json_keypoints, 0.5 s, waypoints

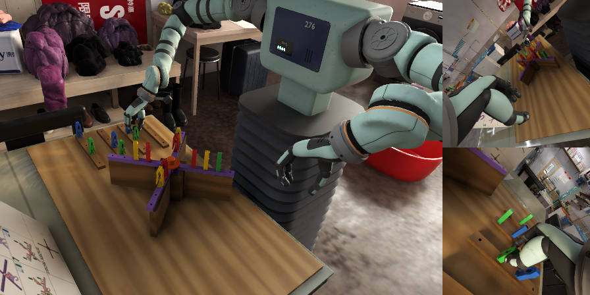R 392 -375 72, 0 0 -100, 100 -1 0, 6, tips 13 25 105, 13 52 106, 6 36 62. L 416 336 341, 0 -1 -100, -34 94 -1, 31, tips 12 -18 104, 18 -61 105, 4 -62 105. Base. Camera 831 577 703, -56 -62 -55, -78 62 9
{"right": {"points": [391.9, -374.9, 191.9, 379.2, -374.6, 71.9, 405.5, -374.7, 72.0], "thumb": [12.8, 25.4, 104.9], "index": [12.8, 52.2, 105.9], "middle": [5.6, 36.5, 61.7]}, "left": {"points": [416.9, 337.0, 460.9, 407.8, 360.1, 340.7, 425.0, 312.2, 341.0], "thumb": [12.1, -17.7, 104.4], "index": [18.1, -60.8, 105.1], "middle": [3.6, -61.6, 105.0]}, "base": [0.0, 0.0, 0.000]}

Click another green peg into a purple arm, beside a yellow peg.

{"right": {"points": [391.9, -374.5, 200.3, 382.3, -374.2, 80.2, 402.3, -374.3, 80.3], "thumb": [13.8, 35.3, 101.8], "index": [14.8, 43.1, 102.7], "middle": [5.6, 36.6, 57.0]}, "left": {"points": [417.2, 336.8, 460.8, 408.1, 359.8, 340.7, 425.4, 312.0, 340.9], "thumb": [12.2, -17.5, 104.5], "index": [18.1, -60.1, 105.1], "middle": [3.6, -61.7, 105.0]}}
